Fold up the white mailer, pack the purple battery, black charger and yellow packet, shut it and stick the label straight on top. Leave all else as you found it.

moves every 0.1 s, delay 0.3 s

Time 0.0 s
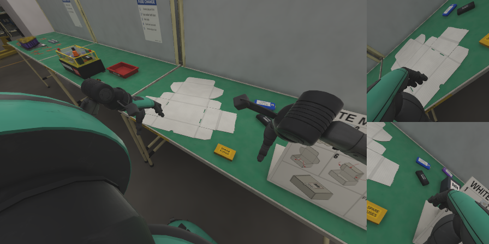C546 R558592309500600499561500580096t515488623i521606624m504606625r487607622l472604602e605560232 L465600341501600500439500421096t515512623i521394624m504394625r487393622l472396602e414597263 E538542

hold
E490501
E465503
E431507
E401510
E385511
E389511
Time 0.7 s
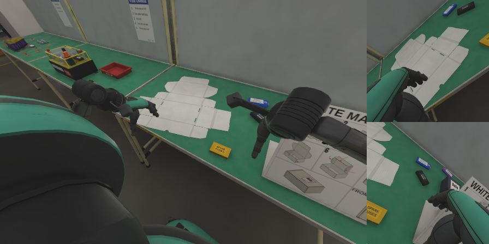C547 R552591313500600499555500584096t515488623i521606624m504606625r487607622l472604602e604560239 L457599338501600500445500416096t515512623i521394624m504394625r487393622l472396602e412597256 E534542

E412508
E447505
hold
hold
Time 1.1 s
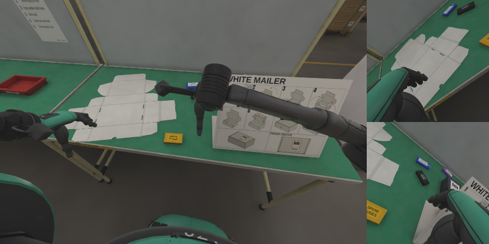C550 R510590326500600500512500599096t515488623i521606624m504606625r487607622l472604602e589559284 L414598307501600500488500401096t515512623i521394624m504394625r487393622l472396602e409595214 E508545

hold
hold
hold
hold
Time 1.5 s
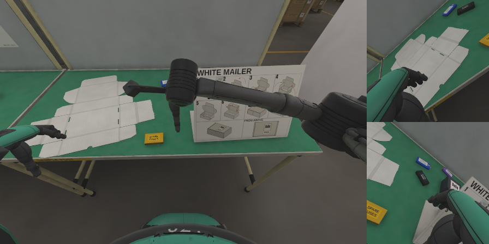C551 R497590326500600500499500600096t515488623i521606624m504606625r487607622l472604602e581558295 L404598295501600500501500400096t515512623i521394624m504394625r487393622l472396602e412595202 E500546

hold
R499500499500500501500
R497501498498500503500
R495502496497501506500e504499499
R493504494495502509500e506498499
R490504491493502512500e507499498
R487504488491503515500e508500496
R485503486489504517500e510498496
